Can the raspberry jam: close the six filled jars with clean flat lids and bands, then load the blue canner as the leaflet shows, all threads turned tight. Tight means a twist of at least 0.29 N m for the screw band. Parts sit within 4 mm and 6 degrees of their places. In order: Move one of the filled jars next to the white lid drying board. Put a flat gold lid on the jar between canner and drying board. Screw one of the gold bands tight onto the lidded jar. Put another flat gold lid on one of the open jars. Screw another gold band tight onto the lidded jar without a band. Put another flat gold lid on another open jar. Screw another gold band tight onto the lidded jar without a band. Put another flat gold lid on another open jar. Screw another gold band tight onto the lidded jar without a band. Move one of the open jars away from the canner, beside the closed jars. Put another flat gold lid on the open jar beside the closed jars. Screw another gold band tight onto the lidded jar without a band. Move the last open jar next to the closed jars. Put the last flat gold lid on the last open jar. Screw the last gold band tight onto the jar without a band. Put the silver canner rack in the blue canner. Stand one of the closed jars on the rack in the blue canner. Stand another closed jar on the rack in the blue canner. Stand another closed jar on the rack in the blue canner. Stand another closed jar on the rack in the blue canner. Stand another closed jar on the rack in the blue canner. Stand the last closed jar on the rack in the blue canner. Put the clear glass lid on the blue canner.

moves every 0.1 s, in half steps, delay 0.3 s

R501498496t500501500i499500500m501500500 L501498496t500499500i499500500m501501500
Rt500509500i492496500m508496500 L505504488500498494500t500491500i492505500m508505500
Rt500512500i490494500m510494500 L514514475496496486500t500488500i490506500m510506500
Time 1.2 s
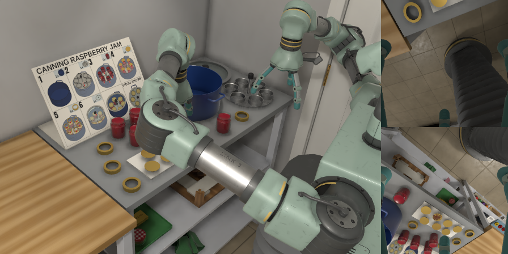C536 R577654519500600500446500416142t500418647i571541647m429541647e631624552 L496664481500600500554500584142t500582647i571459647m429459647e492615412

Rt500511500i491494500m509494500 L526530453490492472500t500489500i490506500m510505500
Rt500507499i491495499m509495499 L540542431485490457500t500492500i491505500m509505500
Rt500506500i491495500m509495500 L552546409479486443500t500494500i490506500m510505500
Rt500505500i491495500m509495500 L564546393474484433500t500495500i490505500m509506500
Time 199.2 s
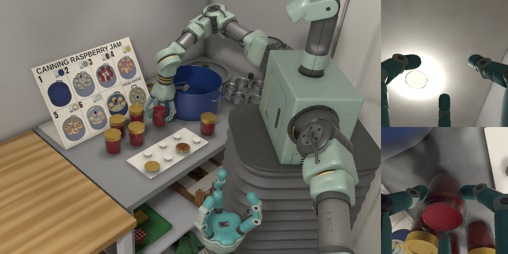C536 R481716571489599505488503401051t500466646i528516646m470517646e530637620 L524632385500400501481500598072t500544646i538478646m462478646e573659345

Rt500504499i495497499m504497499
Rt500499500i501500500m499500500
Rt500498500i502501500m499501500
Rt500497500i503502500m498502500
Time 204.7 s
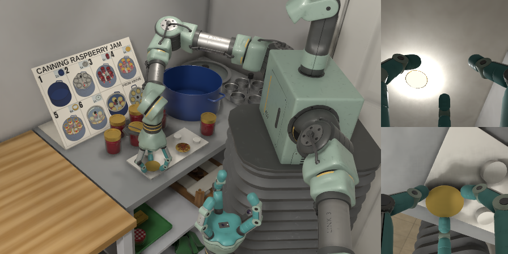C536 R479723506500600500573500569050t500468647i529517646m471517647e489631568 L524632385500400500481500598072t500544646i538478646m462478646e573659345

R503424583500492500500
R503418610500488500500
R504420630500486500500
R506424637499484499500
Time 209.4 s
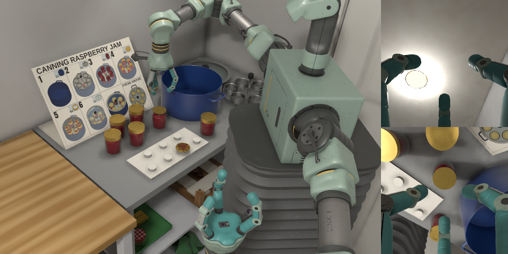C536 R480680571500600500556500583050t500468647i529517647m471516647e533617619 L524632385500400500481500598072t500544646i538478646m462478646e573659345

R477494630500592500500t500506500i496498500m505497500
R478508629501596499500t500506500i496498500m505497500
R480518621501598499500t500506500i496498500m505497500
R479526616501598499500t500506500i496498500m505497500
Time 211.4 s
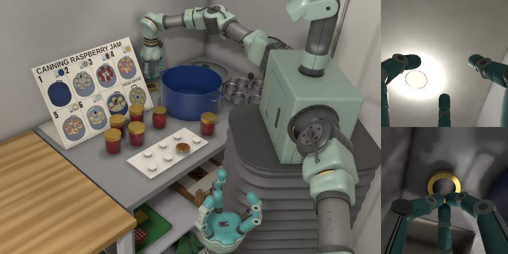C536 R467716642501600499561499421004t500490646i509505647m491505646e531638621 L524632385500400500481500598072t500544646i538478646m462478646e573659345

hold
R503512500
R501528501
R503534500
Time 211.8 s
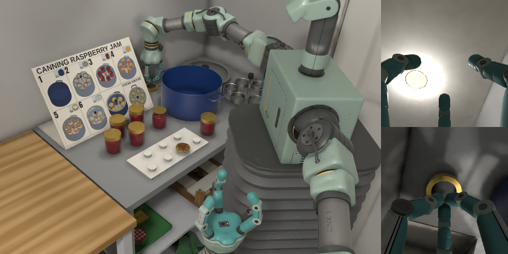C536 R467718642500600500561499421004t500490646i509505647m491505646e531640621 L524632385500400500481500598072t500544646i538478646m462478646e573659345

R501526499
R501516499
R501508499
hold
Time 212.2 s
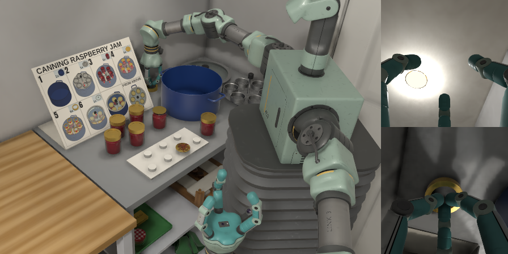C536 R467723643500600500561499421004t500490646i509505647m491505646e530642620 L524632385500400500481500598072t500544646i538478646m462478646e573659345

hold
R510498507
R518498513
R522496520
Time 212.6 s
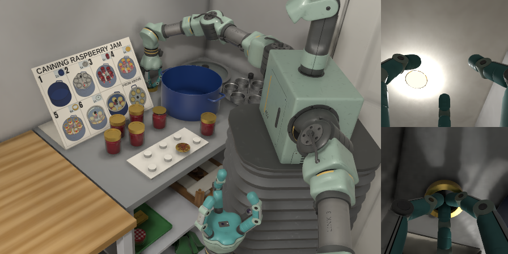C536 R467725643500600500561499421004t500490646i509505647m491505646e529643620 L524632385500400500481500598072t500544646i538478646m462478646e573659345

R522496520
R522496520t500500501
R524496521
R522496520
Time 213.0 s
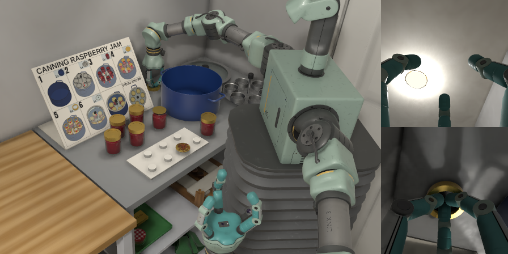C536 R469725645500600500561500421004t500490646i508505647m491505646e531643621 L524632385500400500481500598072t500544646i538478646m462478646e573659345

R522496520
R522498520
R522498523
R521498522
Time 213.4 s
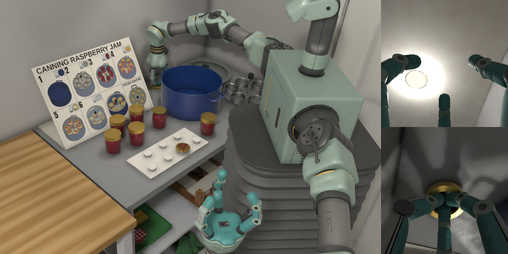C536 R473725649500600500561500421004t500490647i508505647m491505646e534643622 L524632385500400500481500598072t500544646i538478646m462478646e573659345

R522496520
R522496520
R524496521
R524496521
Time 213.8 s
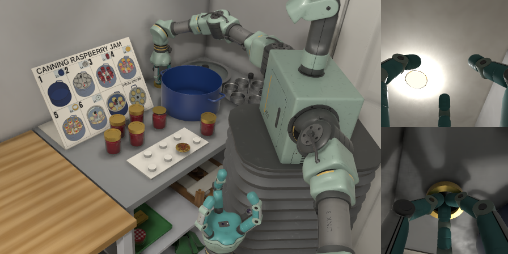C536 R477725653500600499561499421004t500490647i508505647m491505646e537643624 L524632385500400500481500598072t500544646i538478646m462478646e573659345

R521498519
R515498513
R509496505
R503484500
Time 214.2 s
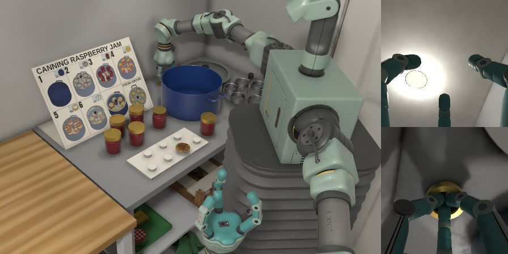C536 R481725657500600500561499421004t500490647i508505647m491505646e539643625 L524632385500400500481500598072t500544646i538478646m462478646e573659345

R503472497t500496500i504502500m497502501
R501460499t500492500i507504500m493504501
R503454500m494504500
R501466499
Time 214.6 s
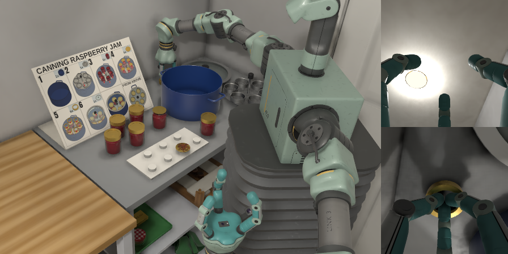C536 R481723658500600500561499421005t500489647i509505647m491505646e540643625 L524632385500400500481500598072t500544646i538478646m462478646e573659345

R503482497
hold
hold
hold
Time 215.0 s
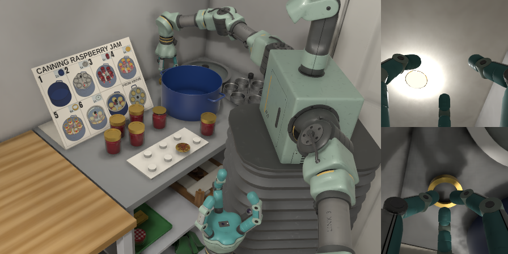C536 R481717658500600500561500421019t500483647i515509647m485509646e541641626 L524632385500400500481500598072t500544646i538478646m462478646e573659345

R503482500
R503466500t500496500i503502500m497502500
R503452497501504501500t500488500i511506500m490506500
R504450496501512501500t500480500i517510500m483510500
R505460494500540500500t500480500i518510500m482510500
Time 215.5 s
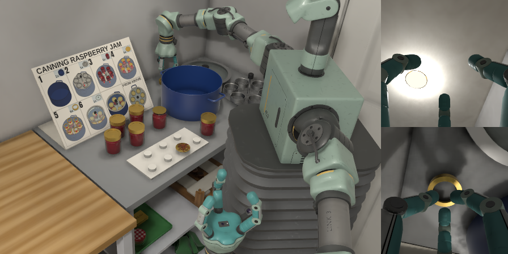C536 R481715658500600500561500421021t500482647i516509647m484509646e542640626 L524632385500400500481500598072t500544646i538478646m462478646e573659345

R507474495500568500500
R501492496500582500500
R497506497500576500500
R496528499500550500500
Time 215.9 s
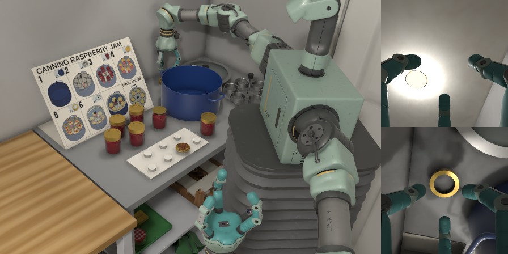C536 R482708658500600500543500410064t500459647i534519647m466520647e544638627 L524632385500400500481500598072t500544646i538478646m462478646e573659345

R499546499500524500500
R501554499e478512494
R501546499
R501528499
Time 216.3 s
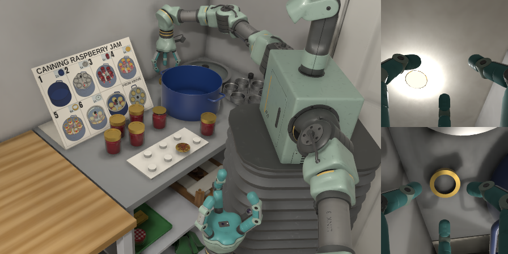C536 R481713658500600500509500400068t500458647i536521647m464521646e543639627 L524632385500400500481500598072t500544646i538478646m462478646e573659345

hold
hold
hold
hold
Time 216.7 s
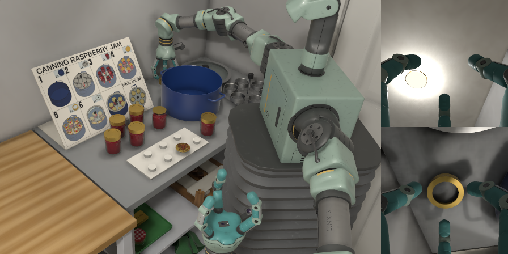C536 R481720658500600500509500400068t500458647i536521647m464521646e541641626 L524632385500400500481500598072t500544646i538478646m462478646e573659345

hold
hold
hold
R503494497
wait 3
R504514498
R506530500
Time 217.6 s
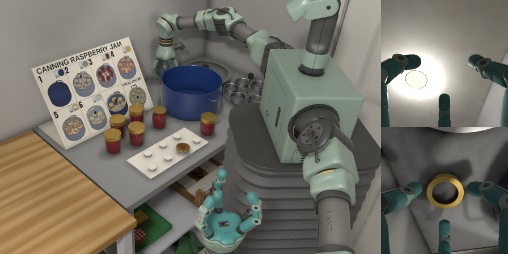C536 R481719658500600500509500400068t500458647i536521647m464521646e541641626 L524632385500400500481500598072t500544646i538478646m462478646e573659345

R506534500
R503526500
R501516499
R503510497t500501500i499500500
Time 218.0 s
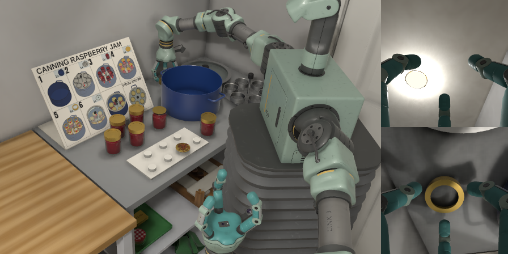C536 R481724658500600500509500400068t500458647i536521647m464521646e540642625 L524632385500400500481500598072t500544646i538478646m462478646e573659345

Rt500505499i495497499m505497499
Rt500504500i497498500m503498500
Rt500505500i496498500m504498500
Rt500505500i496498500m503498500
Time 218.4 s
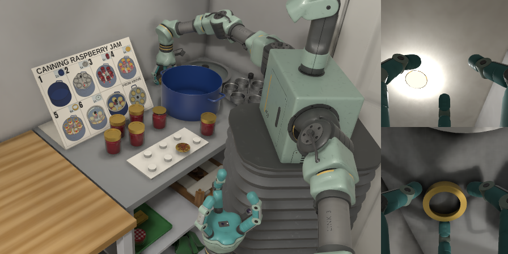C536 R481726658500600500509500400066t500459647i535520647m465520646e539644625 L524632385500400500481500598072t500544646i538478646m462478646e573659345

Rt500505500i496498500m504498500
Rt500505500i496498500m504498500
Rt500503499i496498499
R501496499t500510497i487493496m512493496
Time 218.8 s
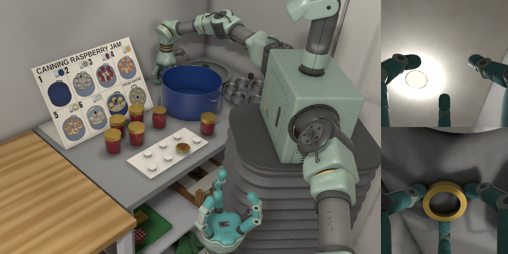C536 R482727658500600500509500400057t500465647i532518646m468518646e539644625 L524632385500400500481500598072t500544646i538478646m462478646e573659345

R501478499t500516494i479488492m520488492
R503454500t500518494i478487491m522487491
R503416500t500517494
R503388497500498500500
R502376489500480500500
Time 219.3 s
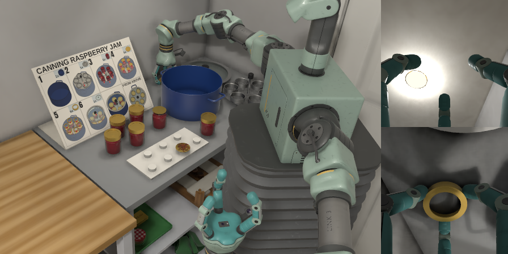C536 R481725658500600500509500400052t500467646i530517646m470517646e541642626 L524632385500400500481500598072t500544646i538478646m462478646e573659345

R502380477501460499500
R502404459501434499500
R501426442500418500500
R502450432499408499500
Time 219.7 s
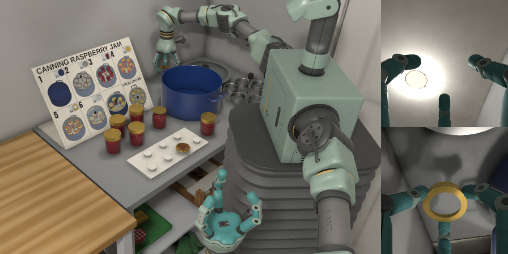C536 R481706657500600500515500401052t500467646i530517646m470517646e546636628 L524632385500400500481500598072t500544646i538478646m462478646e573659345

R502462429499406499500
R502472432500404500500
R502476435500404500500
R502480438500404500500
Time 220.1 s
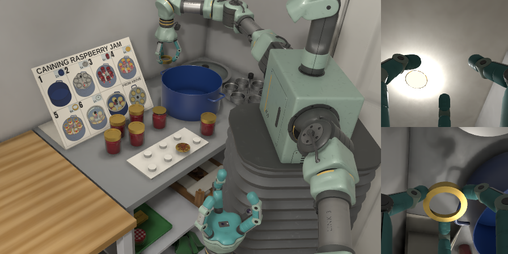C536 R481694648500600500555500417052t500467646i530517646m470517646e549634629 L524632385500400500481500598072t500544646i538478646m462478646e573659345

R502482438500404500500
R502486438499404499500
R501488439499404499500e496488496
R503488440499404499500e493486496
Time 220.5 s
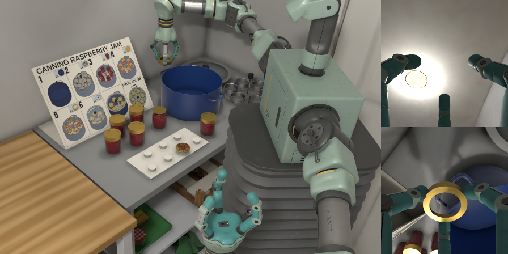C536 R481690636500600501593500463052t500467646i530517646m470517646e552634629 L524632385500400500481500598072t500544646i538478646m462478646e573659345

R501488442500406500500
R503490443500406500500
R503492443500406500500
R503494443497404500500
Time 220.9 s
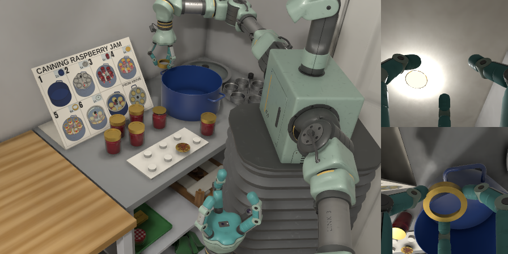C536 R481688625500600500597500523052t500467646i530517646m470517646e551632629 L524632385500400500481500598072t500544646i538478646m462478646e573659345

R503494443499404499500m522489491
R501494442500404500500
R501494442500404500500
R503496440499404501500e481480491
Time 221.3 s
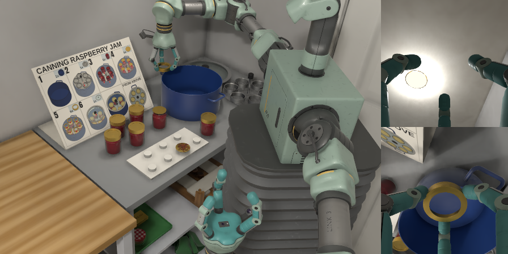C536 R481687614500600500562500578052t500467646i530517646m470517646e550631629 L524632385500400500481500598072t500544646i538478646m462478646e573659345

R503496440497406500500e481480491
R502496438500406500500
R502498438500406500500
R502500435500404500500
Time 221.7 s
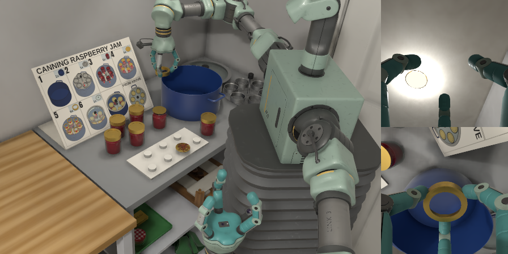C536 R481687603500600500506500600052t500467646i530517646m470518646e547628627 L524632385500400500481500598072t500544646i538478646m462478646e573659345

R502502432499404499500
R502504426499404499500
R502506423499406499500
R502508423499412501500
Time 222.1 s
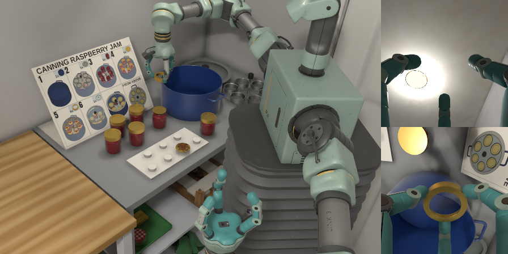C536 R481687592500600500449500586052t500467646i530517646m470518646e542625625 L524632385500400500481500598072t500544646i538478646m462478646e573659345

R503514425499420501500e455482473
R503516440500440500500i478489491e460484475
R502518459500460500500
R503512479499480499500
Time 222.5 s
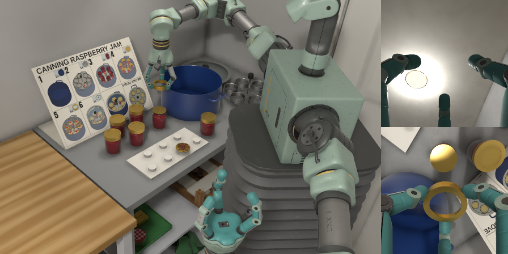C536 R481689578500600500410500544052t500467646i530517646m470518646e535622621 L524632385500400500481500598072t500544646i538478646m462478646e573659345

hold
R503498500499498501500
hold
hold
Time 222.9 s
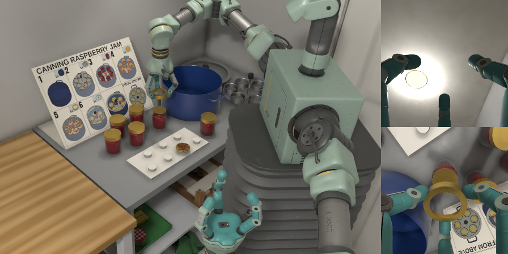C536 R481692571501600500402501522052t500468646i530517646m470518646e531621619 L524632385500400500481500598072t500544646i538478646m462478646e573659345

hold
hold
R501498501
hold
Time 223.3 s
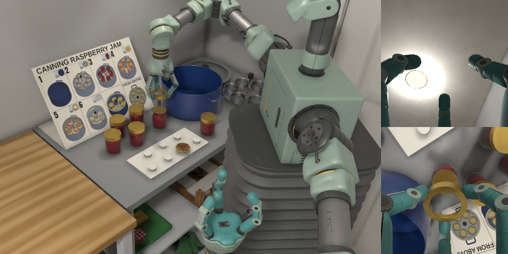C536 R481692571500600500402500521052t500468646i530517646m470518646e531621619 L524632385500400500481500598072t500544646i538478646m462478646e573659345

hold
R501510501
R501526501
R503548503
R503564503
R504562501
R503550500
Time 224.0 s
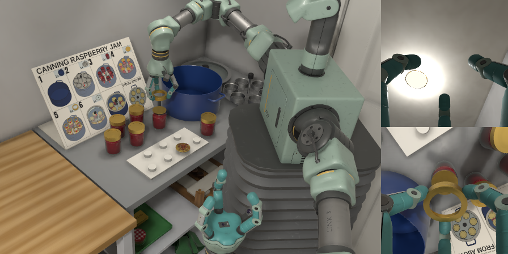C536 R480694571500600500402500521052t500468646i530517646m470518646e531622619 L524632385500400500481500598072t500544646i538478646m462478646e573659345

R503534500
R503522500
R503514500
R500508500
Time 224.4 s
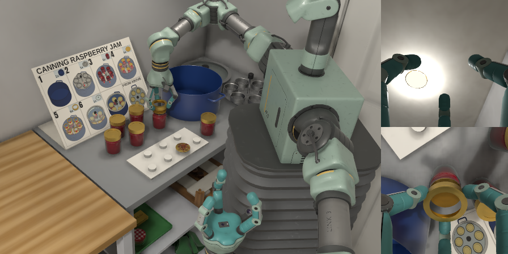C536 R481705571500600500402500521052t500468646i530517646m470518646e529627619 L524632385500400500481500598072t500544646i538478646m462478646e573659345

R501504501
hold
hold
R503500500500512500500
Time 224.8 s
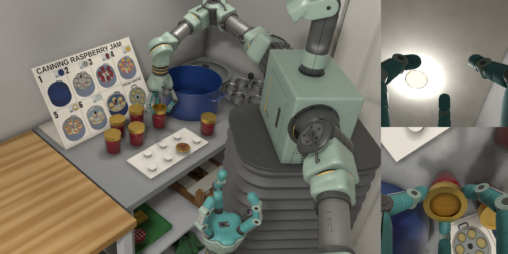C536 R481708571500600500402500521052t500468646i530517646m470518646e528628619 L524632385500400500481500598072t500544646i538478646m462478646e573659345

R503502500500534500500
R501502501500560500500
R501504501500582500500
R501504501500598500500
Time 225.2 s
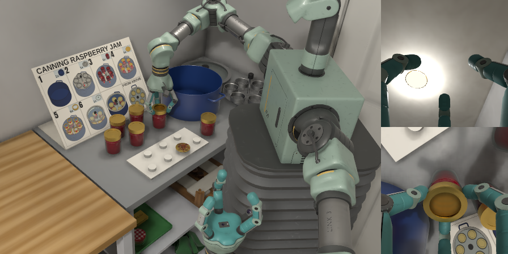C536 R481709571500600500403500525052t500468646i530517646m470518646e528629619 L524632385500400500481500598072t500544646i538478646m462478646e573659345

R503504500500604500500
R501502501500606500500
R503504503499606499500
R503504503499606499500
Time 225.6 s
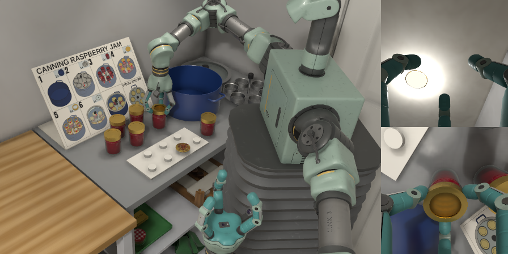C536 R480709571500600500427500569052t500468646i530517646m470518646e529631619 L524632385500400500481500598072t500544646i538478646m462478646e573659345

R504504501500606500500t500516495i477490491m521488491
R504504501500606500500
R504502501500606500500
R504504501499606499500
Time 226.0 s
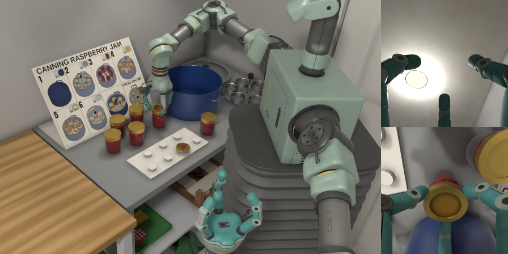C536 R480709571500600499476501597052t500468646i530517646m471518646e529633619 L524632385500400500481500598072t500544646i538478646m462478646e573659345

R504504501499604499500
R504504501499604499500
R504504501501606499500
R504504501501606499500
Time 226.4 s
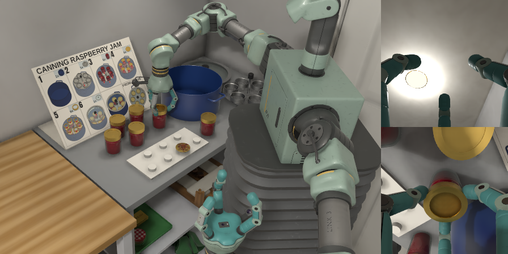C536 R480709571499600499547501588052t500468646i530517646m470518646e530636620 L524632385500400500481500598072t500544646i538478646m462478646e573659345

R503504500500606500500
R503504500499606499500
R503504500499606499500
R503502500499606499500
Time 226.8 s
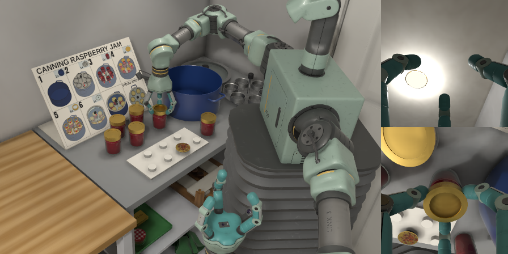C536 R480709571500600500587500549052t500468646i530517646m470518646e530637620 L524632385500400500481500598072t500544646i538478646m462478646e573659345

R503504500500606500500
R503504500500604500500
R503504500500604500500
R503504500500606500500
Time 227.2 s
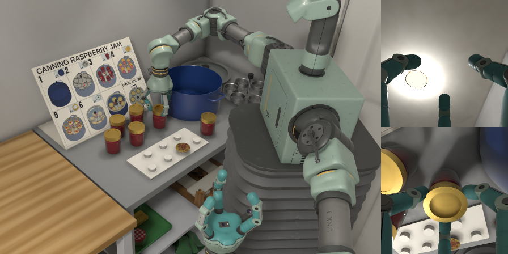C536 R480710571500600500599500486052t500468646i530517646m470518646e530640620 L524632385500400500481500598072t500544646i538478646m462478646e573659345

R503504500500606500500
R503504500499606499500
R503502500499604499500
R503504500500606500500
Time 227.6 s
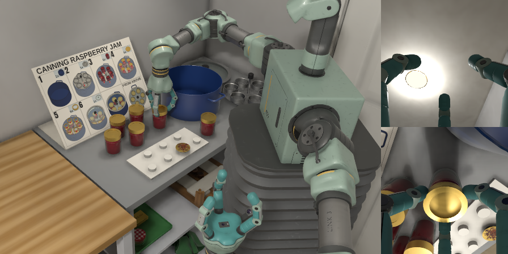C536 R480710571500600500570500429052t500468646i530518646m470518646e530642620 L524632385500400500481500598072t500544646i538478646m462478646e573659345

R503504500500604500500
R503504500500594500500
R501504501500578500500
R500504500500550500500
